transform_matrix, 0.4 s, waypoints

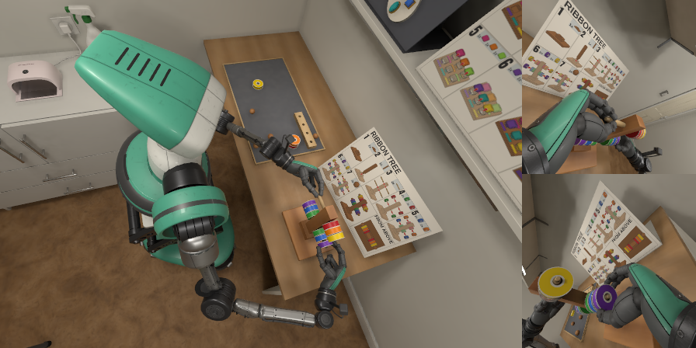R 466 -382 929, -3 100 4, 98 3 -19, 46, tips 15 15 124, 24 76 125, 6 77 125, -10 43 56, -22 42 51. L 461 -216 1032, 0 -100 -6, -98 -1 21, 0, tips 17 -41 123, 24 -54 125, 5 -55 124, -10 -43 56, -22 -42 51. Base. Camera 100 -411 1783, 24 37 -90, 95 -30 13
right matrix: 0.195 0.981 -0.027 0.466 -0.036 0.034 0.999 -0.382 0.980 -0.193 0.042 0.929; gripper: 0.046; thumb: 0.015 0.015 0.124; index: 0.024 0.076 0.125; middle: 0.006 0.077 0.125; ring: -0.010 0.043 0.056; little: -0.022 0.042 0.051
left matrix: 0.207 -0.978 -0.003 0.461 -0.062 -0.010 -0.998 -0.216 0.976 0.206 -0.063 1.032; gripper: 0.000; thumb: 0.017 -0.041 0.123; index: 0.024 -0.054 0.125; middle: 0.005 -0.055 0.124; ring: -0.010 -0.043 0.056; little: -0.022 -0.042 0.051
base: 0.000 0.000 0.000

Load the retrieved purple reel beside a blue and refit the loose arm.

right matrix: 0.194 0.981 -0.024 0.466 -0.037 0.031 0.999 -0.378 0.980 -0.193 0.042 0.929; gripper: 0.032; thumb: 0.015 0.016 0.124; index: 0.024 0.075 0.125; middle: 0.006 0.076 0.125; ring: -0.011 0.044 0.055; little: -0.021 0.041 0.052
left matrix: 0.206 -0.978 -0.011 0.461 -0.063 -0.002 -0.998 -0.216 0.976 0.207 -0.062 1.032; thumb: 0.018 -0.056 0.117; index: 0.022 -0.045 0.122; middle: 0.005 -0.047 0.121; ring: -0.010 -0.042 0.056; little: -0.021 -0.041 0.052
